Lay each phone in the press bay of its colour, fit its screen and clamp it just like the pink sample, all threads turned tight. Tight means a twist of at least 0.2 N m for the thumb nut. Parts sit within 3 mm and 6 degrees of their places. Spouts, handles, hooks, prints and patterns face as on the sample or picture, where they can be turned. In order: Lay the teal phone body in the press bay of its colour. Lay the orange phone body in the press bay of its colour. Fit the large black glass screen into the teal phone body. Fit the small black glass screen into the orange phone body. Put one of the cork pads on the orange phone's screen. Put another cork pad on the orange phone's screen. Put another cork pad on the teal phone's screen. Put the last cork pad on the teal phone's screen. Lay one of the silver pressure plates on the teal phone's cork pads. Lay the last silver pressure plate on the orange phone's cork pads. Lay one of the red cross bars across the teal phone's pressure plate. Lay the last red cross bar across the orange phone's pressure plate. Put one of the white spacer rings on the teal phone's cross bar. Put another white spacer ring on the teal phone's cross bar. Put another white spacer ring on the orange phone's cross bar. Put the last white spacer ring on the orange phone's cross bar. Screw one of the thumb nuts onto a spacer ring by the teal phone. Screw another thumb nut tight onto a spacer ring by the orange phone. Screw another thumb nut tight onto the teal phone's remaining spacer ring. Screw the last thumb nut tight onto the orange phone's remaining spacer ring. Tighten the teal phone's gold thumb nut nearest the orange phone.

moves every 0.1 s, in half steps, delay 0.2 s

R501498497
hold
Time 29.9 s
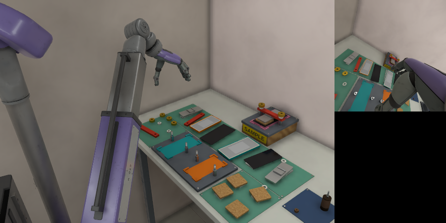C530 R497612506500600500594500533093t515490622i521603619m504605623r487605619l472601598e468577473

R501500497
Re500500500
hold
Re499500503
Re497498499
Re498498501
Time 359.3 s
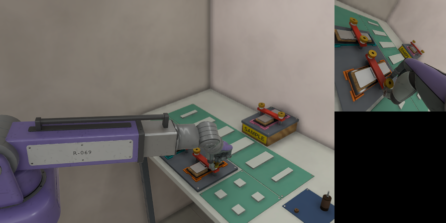C530 R531675457499600500549500587005t515530621i516565622m506536586r491531578l482532570e497621425

Rt507541475m500498496r500499496l501500496
Rm500499496r500499496l501500496
Rm500499496r500499496l501499496
Rm500499496r500499496l501500496
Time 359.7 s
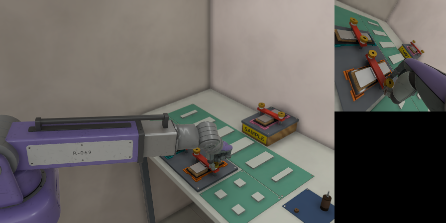C530 R531675457499600500549500587002t515532621i516565622m506533580r492530572l483531563e497621425

Rm500499496r500499496
Rm500499496r500499496l500500498
R500498500500502500500
R500498500500518500500m500500497r500500497l500500499
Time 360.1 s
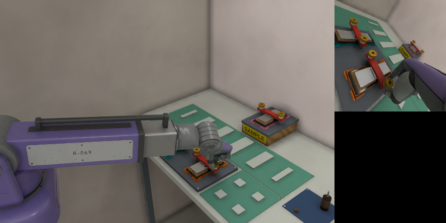C530 R531675457499600500549500587002t515532621i516565622m507532575r492528568l484531558e497621425

R500498500500536500500
R500498500499546498500
R500498500499548498500m500501498r500501498
R502498499500548500500
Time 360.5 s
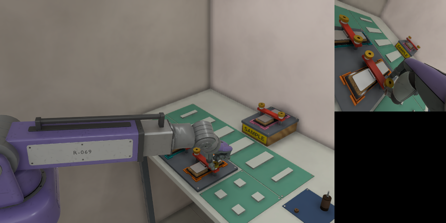C530 R531675457499600500566500575001t512532621i517565622m507532572r492528566l483531557e492621428

R502498499500548500500
R503498498499548498500t514541475r500500498
R503498498499548498500
R502498496499548498500
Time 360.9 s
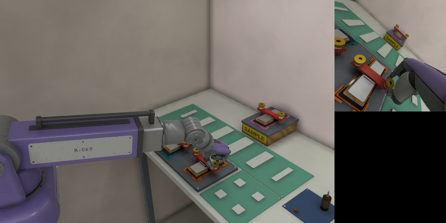C530 R531675458499600500585501553001t508533621i517564622m507533570r492529565l483531557e487621431

R502498496499546498500t517541475
R502498496499530498500
hold
R502498496500504500500t519541474i507459479
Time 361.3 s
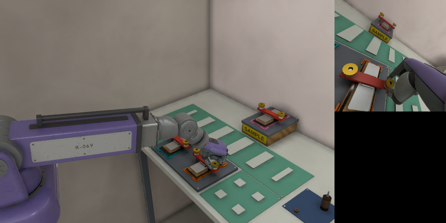C530 R531675458500600500597500524001t507532621i518564622m507533570r492528565l483531556e482621438

hold
hold
R502498496500516500500t520542473
R502498496500530500500
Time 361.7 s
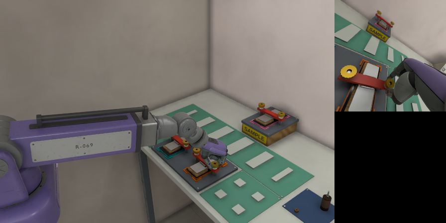C530 R531675458500600500597500523001t508532621i517564622m507533570r492528565l483531556e482621438

R501498497500536500500
R501498497498538501500t521542472
R501498494498540501500
R499498496499536498500
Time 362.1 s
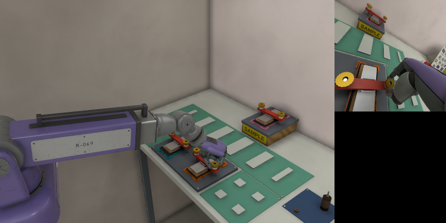C530 R531675458500600501600500504001t508532621i517564622m507533570r492528565l483531556e481621442

R499498496499524498500
hold
hold
hold
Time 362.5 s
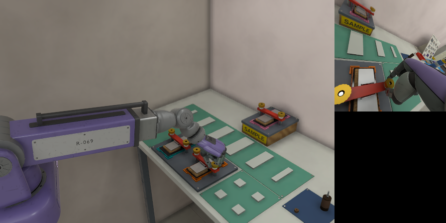C530 R531675458501600500599499485001t508532621i518564622m507533570r492528565l483531556e480621447

Rt513524490i502478493r500500499
Rt500499500i500499500r500499500
Ri499501500r499500500
R501498497501502502500i499501500r500501500
R499498498t501500500r500501500
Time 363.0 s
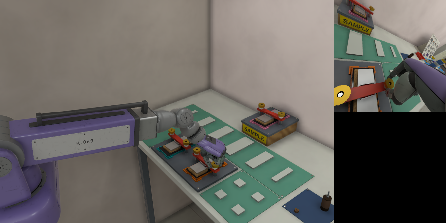C530 R531675458501600500599499485004t507530621i518565623m507533570r492528565l483531557e481621447

Rt501500500i500500499r500500499
Rt502496500i500504500m500500501r500499500
Rt506490500i499511500m500501508r499501504l500500502
Rt507489500i498513500m500502509r499501506l499500508
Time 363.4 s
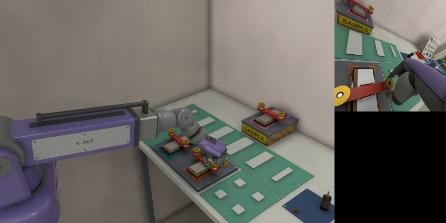C530 R531675458500600500599500484006t507529621i518567623m507533570r492529565l483531557e481621447

Rt505494500i498507500m500502509l499500506
Rt502499500m500502508r500501503l499501509
Ri499498500m500502507r500501503l500501506
Rt501501501i500497500m500501503r500501503l500502504
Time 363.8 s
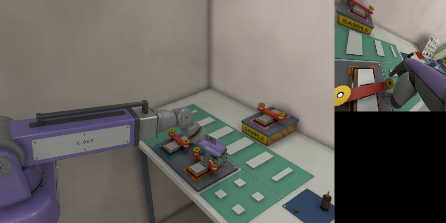C530 R531675458500600500599500484023t514519621i516579623m507535582r492530572l482531564e481621447

Ri500497500m499501502r500501503l501501502
Ri500497500m499500502r500501503l500501502
hold
Rm500500501l500500502
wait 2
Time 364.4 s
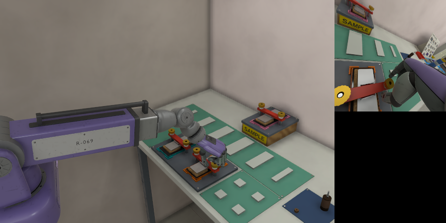C530 R531675458500600500599500484020t515520622i515575623m506536587r492531577l482532570e481621447

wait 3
R497478502500498500500t500498500i499503500
R492462510500492500500
R476460533500478500500i500502500
R460470560500464500500
R447480583500450500500
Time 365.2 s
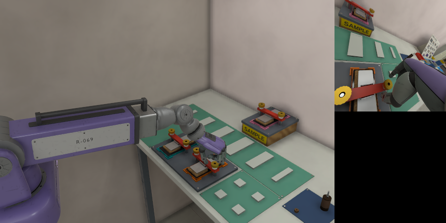C530 R530672459500600500599500486023t515519622i515577623m506536587r492531578l482532570e480618447

R438488599500440500500
R434496604501436502500
R437506600503440501500
R449518582503450501500
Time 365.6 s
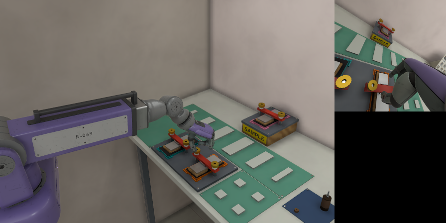C530 R520667475500600499598500519024t515518622i515577623m506536587r492531578l482532570e472614453

R463526556503464501500
R481526529503480501500
R492522510
R498514501501498502500
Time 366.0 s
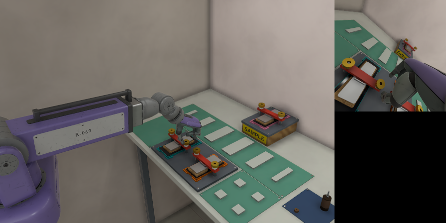C530 R509671493500600499584500554024t515518622i515577623m506536587r492531578l482532570e467618460

R499508498
hold
hold
hold
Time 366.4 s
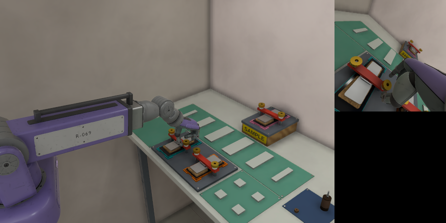C530 R508674494500600500583500555024t515518622i515577623m506536587r492531578l482532570e468620460

R496502498500484500500t500504500i499497500
R492506496500468500500t500506499i500495500m500500499
R495504496501460502500t501515496i501485498m500499497r500499497l501500498
R496502498501460502500t500502500i500499500m500501500r499500500l501500501
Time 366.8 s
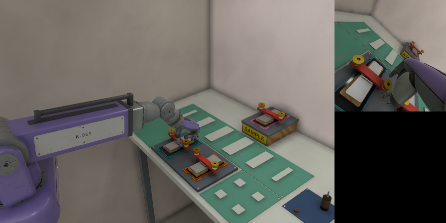C530 R508675494500600499579501561021t515520622i515575623m506536587r492531578l482532570e468620460

R499500498500474500500t500501501i499500500m500501501r500500501
Rt500495502
Ri500498500m500500501
Rt500497500l500501500
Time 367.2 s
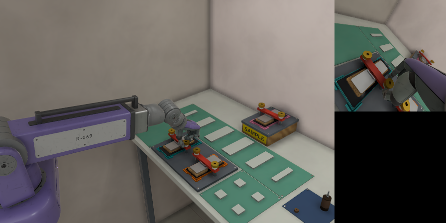C530 R507675493500600499563501577013t515525622i515570623m506537586r492531578l482532571e472621456

hold
Ri500498500
hold
Ri500498500
Ri500498500
Ri500498500
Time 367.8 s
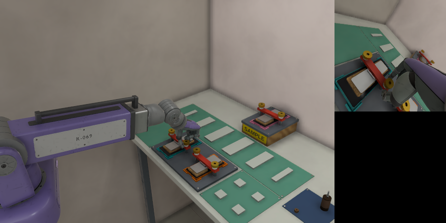C530 R507675493500600499564501577015t515522622i515567623m506537587r492531578l482533570e472621456

Ri500497500
Rt501513497i502489498m500499499r500500498l501500499
Rt503530489i505472491m500498496r500499496l501499497
Rt505541479i508458480m500498496r500499496l501499496
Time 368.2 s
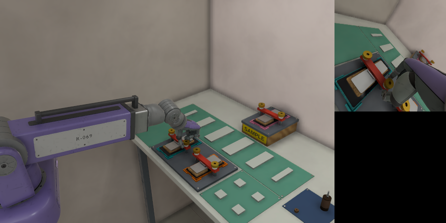C530 R507675493500600499564501577013t515523622i515566623m506536587r492531578l482533570e472621456

Rt506538479i509457478m500498496r500499496l502499496
Rt506539478i509456476m500498496r500499496l502500496
Rt506536481i509458479m501498496r500499496l502500496
Rt504529487i506466486m501499496r500499496l501499496
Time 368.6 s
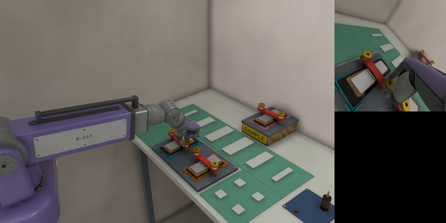C530 R507675493500600499564501577004t515530620i516564622m506534582r492530574l483531566e472621456

Rt503521492i504474491m500499496r500499496l500499496
Rt503517494i504479494m500499496r500499496l500499496
Rt503519493i502476492m500499496r500499496
Rt503524490i500471489m500499496r500499496l500500498
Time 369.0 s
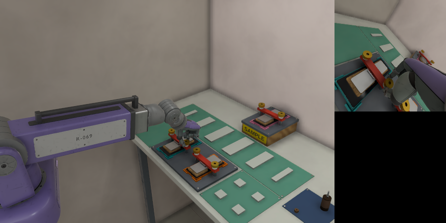C530 R508675493500600499564501577003t515530621i520564623m507532577r492529569l483530560e472621456

Rt504529487i502467486m500500497r500500496l500501499
R499498498500502500500t505532484i503463483m500500497l500501499
R501498497500516500500t505528487i505468487r500500497
R499498496500532500500t506533484i507464484m500501498r500501498
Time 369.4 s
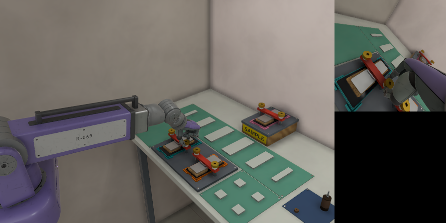C530 R507675494499600499564501577003t515530621i516563622m507532572r492528565l483531557e472621456

R499498496500540500500t507537481i508460481m500501498
R499498496500542500500t510540477i509456477
R501498494500542500500
R501498494499540498500
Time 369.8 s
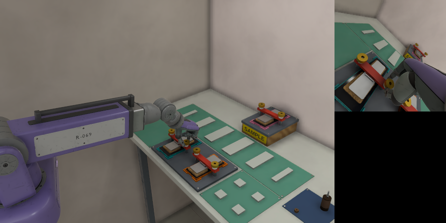C530 R507675494499600500579501561003t511530621i517563622m507532570r492529564l483531556e469621458

R501498494499528498500t514539477
R501498494
hold
hold
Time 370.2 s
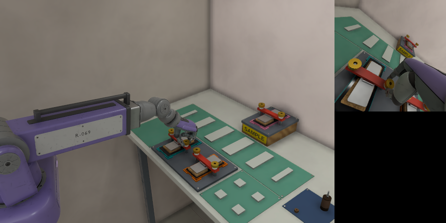C530 R507675494500600500591500543002t509531620i517563622m507533570r492529564l483531556e465621463

R501498494500516500500t516539477i508457477
R501498494500530500500
R501498494498536501500t517540476
R501498494498538501500
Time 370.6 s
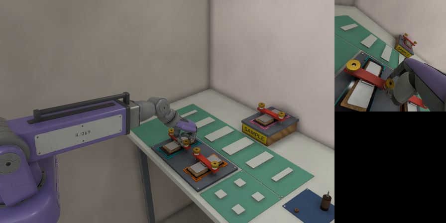C530 R507675494500600500593500536002t509531620i517563622m507533570r492529564l483531556e464621463

R501498494497538499500
R499498496499536498500
R499498496499524498500t518541475
hold
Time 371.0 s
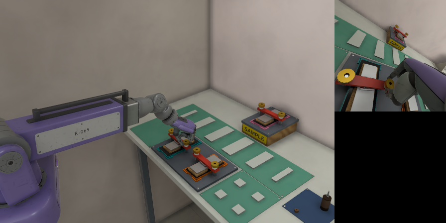C530 R508675494500600500599500512002t509530620i517562622m507533570r492529564l483531556e463621469

Rt521541475i508458478
hold
hold
Rt513523491i502477492
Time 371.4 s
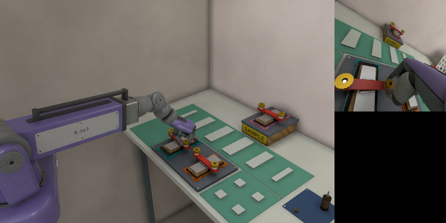C530 R507675494500600500600500506002t508530620i518562622m507533570r492529564l483531556e462621471

R500498493499504503500t499500500i500499500r500500501
Rt500499500i500501500r500499500
Rr500500499
R499498496t501500500i499500500r500500499
Rt501499500
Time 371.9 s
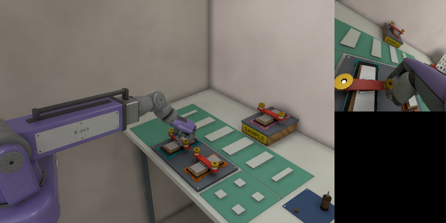C530 R508675494499600500600501505005t507528621i518565623m507533570r493529564l483531556e462621471

Rt501496499i500503500m500500501r500500501
Rt505492500i500508500m500501508r499500503l500500502
Rt506492501i499512499m500502509r499501509l500500509
Rt505496502i498507500m500502509l500499509
Rt503499501i499501500m499502508l500501508
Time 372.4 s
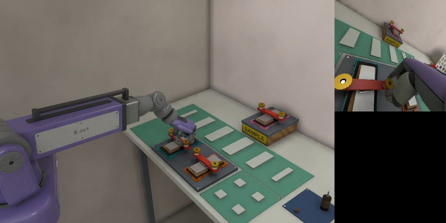C530 R508675494499600500600501505015t510522620i517571623m507533574r492529566l483531558e462621471

Ri499498500m499502507r500501503
Rr500501503l500502504
Rm500501503r500501503l500501502
Rl500501502
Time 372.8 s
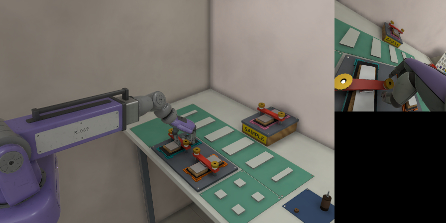C530 R508675494499600500600501505020t514520622i516575623m506535584r492530575l482531566e462621472

Rl500500502
Rl500500502
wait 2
R497476502
R490454514
R474444544
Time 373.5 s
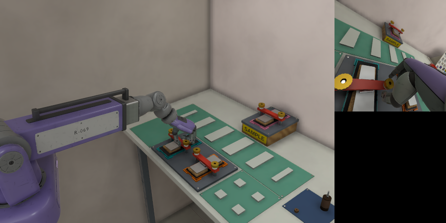C530 R507675494499600499600501505020t514520622i515574623m506536586r492531578l482532570e462619472

R459442575
R447444597
R442446608
R440450612
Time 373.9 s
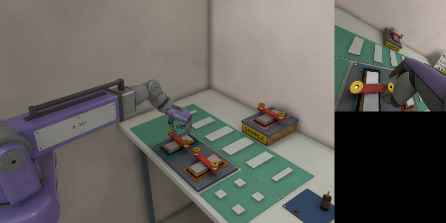C530 R501664505499600499600501504020t514520622i515574623m506536586r492531578l482532570e456610484

R436454614
R436460614
R436462614
R445472599
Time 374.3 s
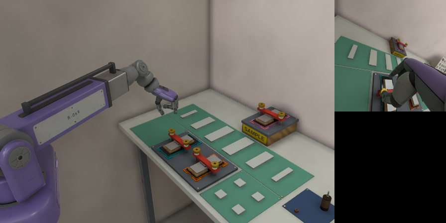C530 R490655526499600499600501504020t514520622i515574623m506536586r492531578l482532570e449604499

R457478579
R470486553
R482492531
R490496514
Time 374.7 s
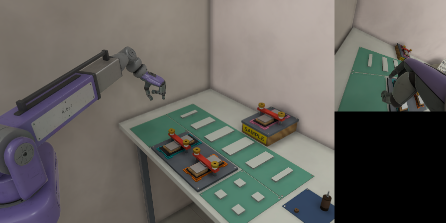C530 R478649547499600499600501504020t514520622i515574623m506536586r492531578l482532570e441599519

R494496506
hold
hold
hold
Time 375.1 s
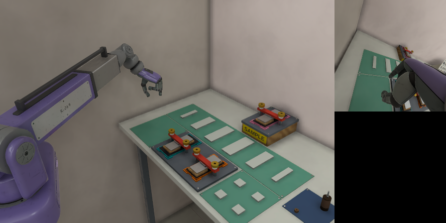C530 R476648552499600499600501505020t514520622i515574623m506536586r492531578l482532570e439598523

hold
hold
hold
hold
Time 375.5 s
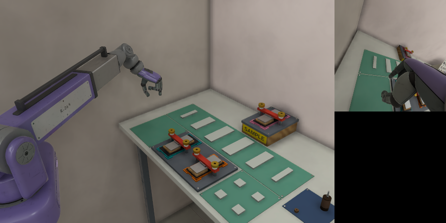C530 R476648552499600500600501505020t514520622i515574623m506536586r492531578l482532570e439598523

hold
hold
hold
hold
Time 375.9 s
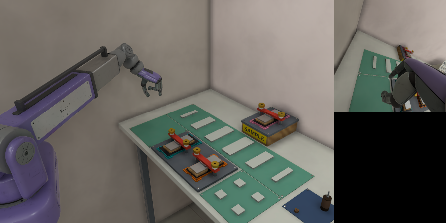C530 R476648552499600500600501505020t514520622i515574623m506536586r492531578l482532570e439598523

done
